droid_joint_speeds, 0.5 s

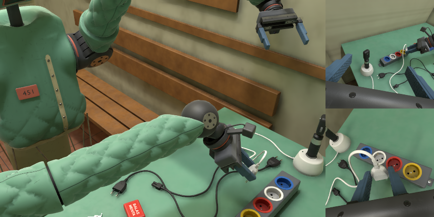R joints 90 11 -85 93 -116 61 49, 814 289 133, 45 49 -74, 66 -74 -9, 34. L joints 140 -2 112 110 98 99 -133, 660 615 351, 77 -46 -44, -55 -83 -10, 110. Torso joints 499. Camera 1105 -238 692, -65 53 -55, 63 78 0

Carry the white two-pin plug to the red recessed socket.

[-0.17, 0.08, 0.00, 0.00, -0.53, -0.49, -0.11, 0.78, 0.00, 0.00, 0.00, 0.00, 0.00, 0.00, 0.00, 0.00, 0.000]
